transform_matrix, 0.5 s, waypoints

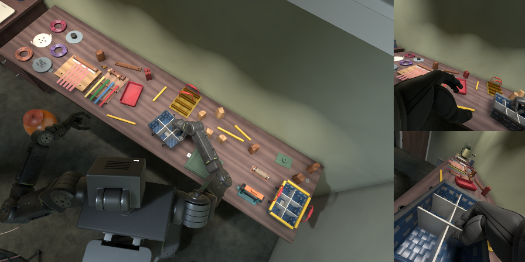R 510 -65 61, -14 16 -98, 67 74 3, 0, tips 13 31 104, 20 41 105, 5 42 105, -8 35 47, -18 35 43. L 400 330 262, 21 -79 -58, -97 -26 0, 46, tips 13 -10 104, 20 -69 105, 6 -68 105, -9 -33 56, -18 -33 50. Base. Camera 15 -140 1370, 37 -4 -93, 15 -98 10
right matrix: -0.732 0.667 -0.137 0.510 0.648 0.744 0.164 -0.065 0.211 0.031 -0.977 0.061; gripper: 0.000; thumb: 0.013 0.031 0.104; index: 0.020 0.041 0.105; middle: 0.005 0.042 0.105; ring: -0.008 0.035 0.047; little: -0.018 0.035 0.043
left matrix: 0.149 -0.966 0.212 0.400 -0.557 -0.259 -0.789 0.330 0.817 0.000 -0.576 0.262; gripper: 0.046; thumb: 0.013 -0.010 0.104; index: 0.020 -0.069 0.105; middle: 0.006 -0.068 0.105; ring: -0.009 -0.033 0.056; little: -0.018 -0.033 0.050
base: 0.000 0.000 0.000

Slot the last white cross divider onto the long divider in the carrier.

right matrix: -0.731 0.668 -0.139 0.510 0.648 0.744 0.163 -0.065 0.212 0.029 -0.977 0.065; gripper: 0.005; thumb: 0.012 0.027 0.105; index: 0.020 0.046 0.107; middle: 0.005 0.045 0.105
left matrix: 0.071 -0.992 0.101 0.476 -0.741 -0.120 -0.660 0.293 0.667 -0.028 -0.744 0.231; gripper: 0.033; thumb: 0.013 -0.017 0.104; index: 0.020 -0.065 0.105; middle: 0.006 -0.064 0.105; ring: -0.009 -0.034 0.055; little: -0.018 -0.033 0.049
